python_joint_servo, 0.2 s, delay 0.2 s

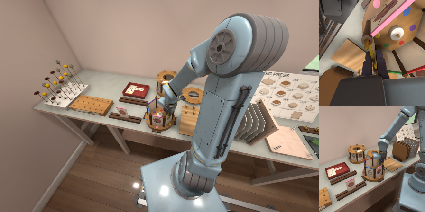R joints 34 14 35 138 -24 36 -117, 381 -21 923, 2 1 -100, 87 49 2, 10. Torso joints 472. Base. Head -18 49. Camera 14 161 1457, 63 -20 -75, -31 -95 0
arm.servo_j([0.602, 0.240, 0.603, 2.401, -0.415, 0.625, -2.037])
arm.gripper.move(0.010)
torso.move(0.472)
base.move(0.000, 0.000, 0.000)
head.move(-0.311, 0.850)

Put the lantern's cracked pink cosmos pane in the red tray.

arm.servo_j([0.605, 0.238, 0.604, 2.404, -0.412, 0.623, -2.040])
arm.gripper.move(0.016)
